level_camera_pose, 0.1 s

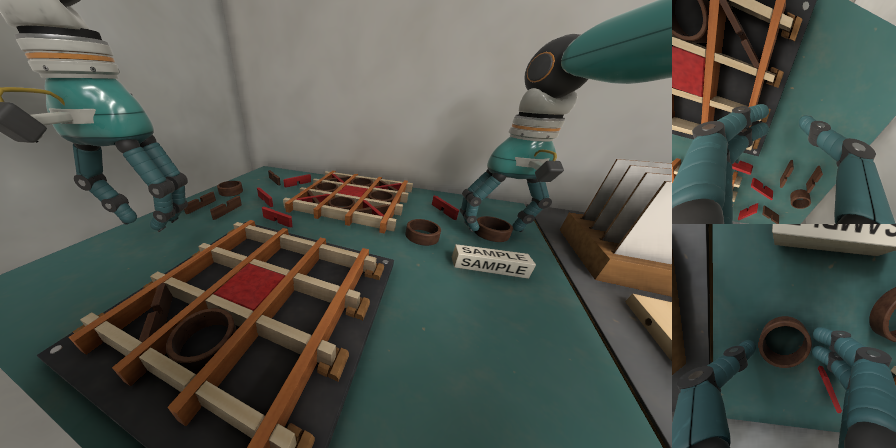R 291 214 377, -2 100 0, -99 -2 12, 64, tips 0 -41 145, 12 40 147, -12 40 147. L -243 140 268, -1 100 1, -99 -1 11, 33, tips 0 25 145, 12 -25 147, -12 -25 147. Base. Head 10 30. Camera 1060, 0 50 87, 100 0 0
R573553344498600500401498512064t500500500i500500500m500500500 L439535317499600501401499511033t500500500i500500500m500500500 B500500500 E500500

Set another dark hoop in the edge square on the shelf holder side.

R573554344498600500401498512063t500502500i500498500m500498500
